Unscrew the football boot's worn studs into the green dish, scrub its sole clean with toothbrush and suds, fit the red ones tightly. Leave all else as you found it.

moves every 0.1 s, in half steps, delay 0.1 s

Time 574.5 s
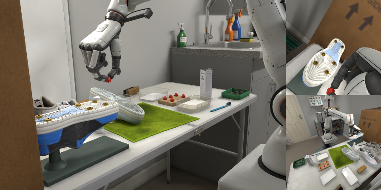C514 R470540468501600502441502419003t524549655i526582657m509564589r485561579l469560572e570468439

R436474402499482502500
R446488413498484503500
R464516440498488503500
R481536470
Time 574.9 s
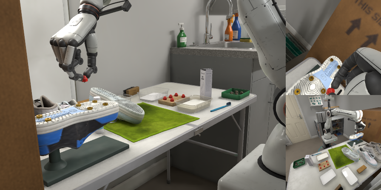C514 R456536447501600502453502412003t524549654i526582657m509564589r485561579l469560572e561471436

R493542489497498501500
R502530501
R503514502
hold
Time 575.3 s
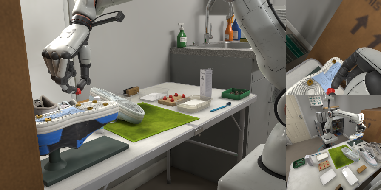C514 R453544443501600501456501410003t524549655i526582657m509564589r485561579l469560572e558472436

hold
hold
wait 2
R505498503
hold
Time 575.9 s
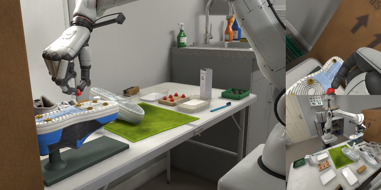C514 R453545443501600501456501410003t524549654i526582657m509564589r485561579l469560572e558472436

hold
R503496499
hold
R502508501
R501526503
R501534503
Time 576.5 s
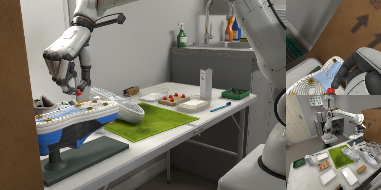C514 R453545443500600501456501410003t524549654i526582657m509564589r485561579l469560572e558472436

R502524501
R503512499499514502500
R503504502501540503500
R505502503502562501500
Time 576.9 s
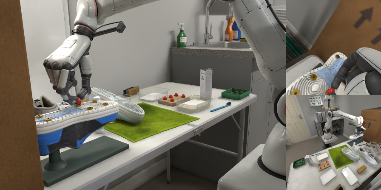C514 R452551443501600500452501412002t525550654i526582656m509564589r485561579l469560572e558472436

R505502503502574501500
R505502503502574501500
R505502503501570503500
R505502503501562503500
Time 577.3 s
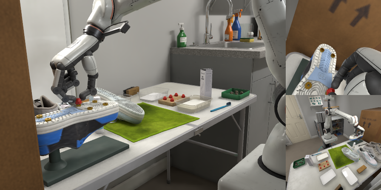C514 R453551444501600500412501452002t525550654i526582656m509564589r485561579l469560572e575464428

R505502503503556502500
R506502501503552502500
R506502501502548501500
R506500501502544501500
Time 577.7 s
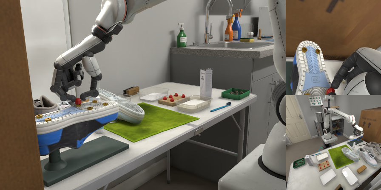C514 R453551444500600500400500493002t525550654i526582656m509564589r485561579l469560572e583462424

R503500502502540501500
R503500502502540501500
R504502500503540499500
R504502500503540499500
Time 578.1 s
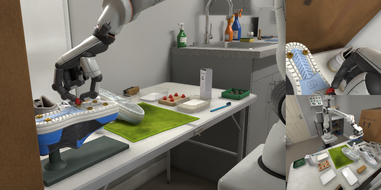C514 R454551444500600500403500524002t525550654i526582656m509564589r485561579l469560572e586461422

R504502500501544498500
R506502501501550498500
R506502501503556499500
R506502501503568499500
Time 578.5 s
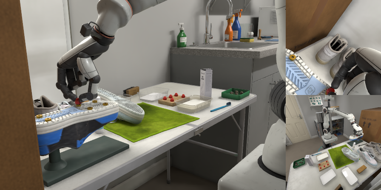C514 R454551444500600500414500551002t525550654i526582656m509564589r485561579l469560572e585461421

R504502500501582498500
R506500499501592498500
R504500498503594499500
R504500498501594498500
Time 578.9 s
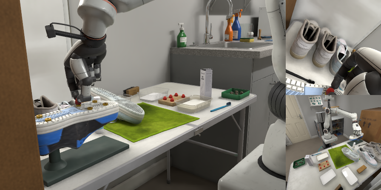C514 R455551444499600500466500594002t525550654i526581656m509564589r485561579l469560572e571465418

R504500498501594498500
R501500498500592496500
R501502498500586496500
R501502498499580497500
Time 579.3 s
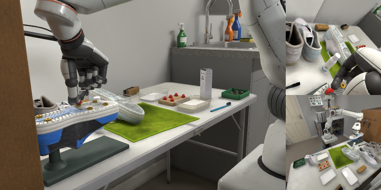C514 R455551443499600501526500597002t525549654i526580656m509564589r485561579l469560572e555472416

R501502498498570499500
R500500500498552499500
R500498500498526499500
R501496503
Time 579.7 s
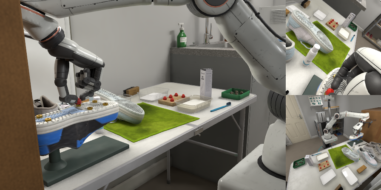C514 R455551442499600501572500570002t524549654i526581656m509564589r485561579l469560572e539484417

R502494504
hold
hold
R503492502t500504498i500498499
R503490502500496500500t500501500i500499500
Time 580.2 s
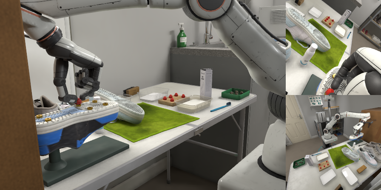C514 R455550442500600501572500569002t524549655i526580656m509564589r485561579l469560572e538484418

R502488504501472498500t500499500i500502501
R502492504501442498500t500497500i499504501
R502494501503426499500t500497500i499504500
R502498501504420500500t500496500i499506500m500498505r500499502l500499502
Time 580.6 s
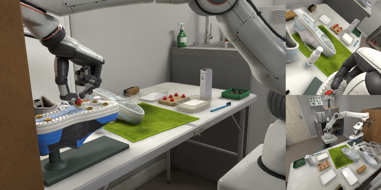C514 R455549443501600501555498583003t524548655i526581656m509564589r485561579l469560572e544480416

R502500501504414500500t501498500i500505500m500499508r500499505l501497508
R502498501502412501500i500504500m500499508r500498505l501498505
R502496501499412502500m500500509r500498509l501498508
R502496501498410503500m500499508l501499506
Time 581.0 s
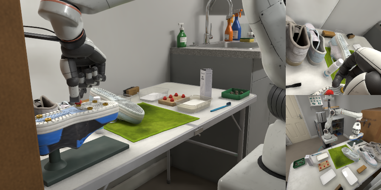C514 R455550444501600504495496600009t524545655i525587656m509563597r485560584l469557578e562468416

R503496499498412503500r500501504l501498504
R502496501498412503500r500500503l501500502
R500494500498418503500m499500501
R502494501498430503500
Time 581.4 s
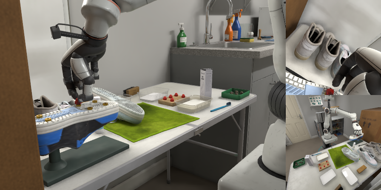C514 R454550444500600503434497575009t525545655i525588656m509562604r486559591l470555584e581462419

R501496503498442503500m500500501r500499501
R501496503498450503500
R501496503498456503500
R501496503498460503500
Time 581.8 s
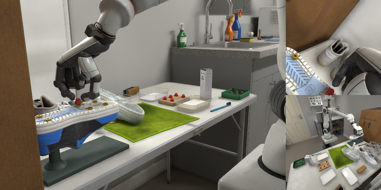C514 R454550444498600502406497533009t525545655i525588656m509562605r486557593l470556584e587461421

R499496502498460503500
R500496500499460502500
R502496501497460501500
R500498500497458501500
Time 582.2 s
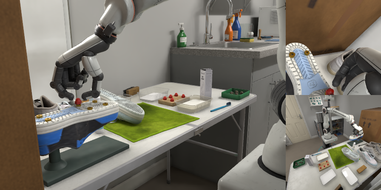C514 R454550444497600502400497504009t525545655i525588656m509562605r486557593l470556584e586461423

R500498500497454501500
R500496500497448501500
R500496500497444501500
R498498499497436501500
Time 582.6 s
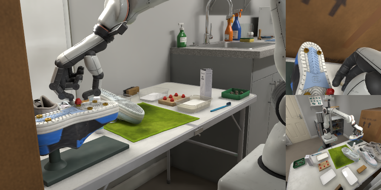C514 R454550444497600501404497473009t525545655i525588656m509562605r486557593l470556584e581462425

R498498499497428501500
R498498499497422498500
R499500497497416498500
R501504498497412498500
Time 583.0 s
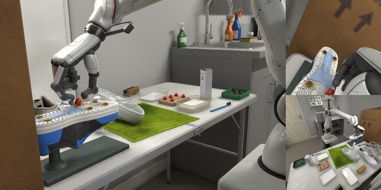C514 R453549443497600500430498428009t525545655i525588656m509562605r486557593l470556584e568467432

R501504498497414498500
R502506497498422496500
R502506497498442496500
R501502498498470496500
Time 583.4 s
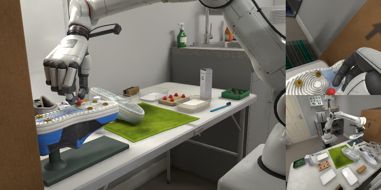C514 R453551443498600498487498401009t525545655i525588656m509562605r486557593l470556584e549479439

hold
hold
hold
hold
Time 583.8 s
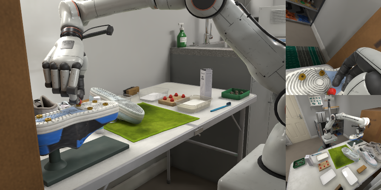C514 R453551443500600497500497400009t525545655i525588656m509562605r486557593l470556584e544483441

Rt500502500i500499500
Rt500505500i500495500
hold
Rt500503500i500495500
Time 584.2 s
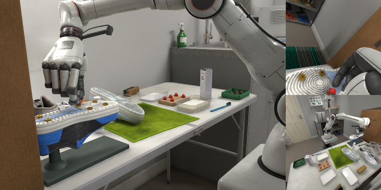C514 R453551443500600497500497400004t525548655i525586656m509562605r486557593l470556584e544483441

Rt500498500i501495500
Ri501495500
Rt500501499i500498499
Rt500504498i500497497m500500497r500500497l500500497
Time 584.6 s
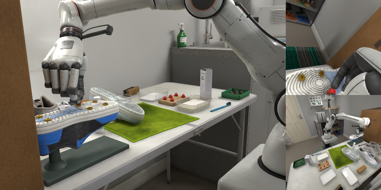C514 R453551442500600497500497400003t525547655i526582657m509562605r486557593l470556584e544483441

Rt500505498i500497497m500499495r500500496l501500496
Rt500506498i501494497r500500496
R503498499500502500500i501493497m500500495r500500496l501501496
R502498501502522501500t501507498m500500495r500501496
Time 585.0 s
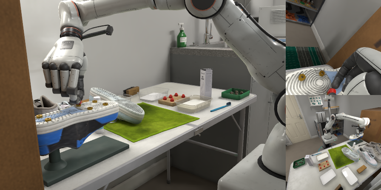C514 R453551443500600497499497400001t524549654i526583657m509561600r486557589l470556580e544483441

R502498501502548501500i502492496m500500496r500501496l501501497
R503498502500568500500t501508497i502491496m500500496r500501496l500501497
R502498504499580502500t500509497m500501496r500501496l500501497
R502498504501584503500
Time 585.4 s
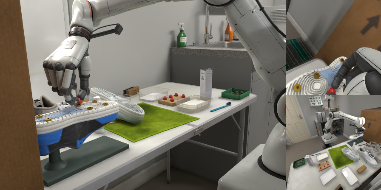C514 R453551443500600497462498408002t525549654i526582657m509561594r486558584l470558576e553476438

R505498503502584504500t500509496i501490495m500501497r500501497l500501498
R505500503502580504500
R505500503502574504500m500501497r499502498l500501498
R505498503502566504500
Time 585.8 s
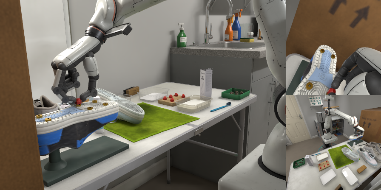C514 R453551443499600498415498447002t525549655i525582657m509563591r486559581l469559573e571466431

R503498502502558504500
R503500502503554502500
R505500503502548501500
R503498502502542501500
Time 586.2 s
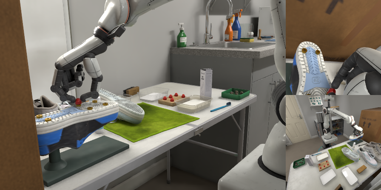C514 R453551444497600500401497488002t525549654i525582657m509563589r485560580l469559572e582462425

R503498502502538501500
R506498499502536501500
R504500500503536499500
R504500500501538498500
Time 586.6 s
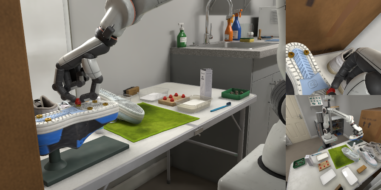C514 R454551444496600501402496517001t525550654i526582657m509563589r485560580l469559572e587461422

R504500500500538500500
R506500499500542500500
R504500498501546498500
R503500499501554498500
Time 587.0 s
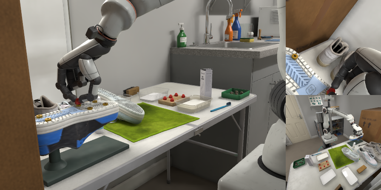C514 R454551444497600502414497550001t525550654i526582657m509563589r485560580l469559572e586461421

R504498500502564501500
R504498498503574499500
R504498498501584498500
R504498498501590498500
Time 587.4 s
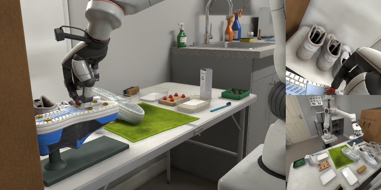C514 R454551444497600503452496588001t525550654i526582657m509563589r485560580l469559572e577463418

R503498499501592498500
R501498498501590498500
R502500497499586497500
R501500498499580497500
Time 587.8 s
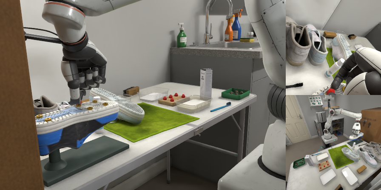C514 R455551443499600505510495599002t525549655i526581657m509563589r485560580l469559572e561469416

R501500498498574499500
R501500498498554499500
R500500500497524498500
hold
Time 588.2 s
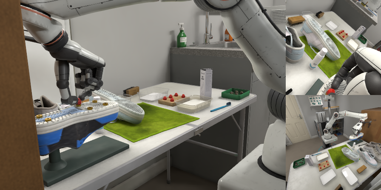C514 R455551443501600505553495585002t524549655i526581657m509563589r485560580l469559572e545479415

R502500501498500499500
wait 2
Rt500505498i501496498
R502496501498496499500t500499500i500499500
R502492501498472499500i500501500
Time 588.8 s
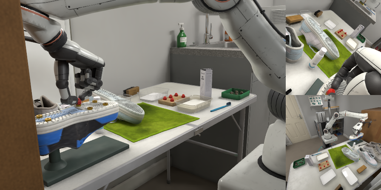C514 R455551443501600505553495584002t524549655i526581657m509563589r485560580l469559572e543480416

R503488502498444499500t501498500i500502500
R504490500498426499500t500498500i499503500
R504494500497418501500t500496500i499506500m500499503r500499502l500499502
R504498500497412501500t500498500m500499508l501497504
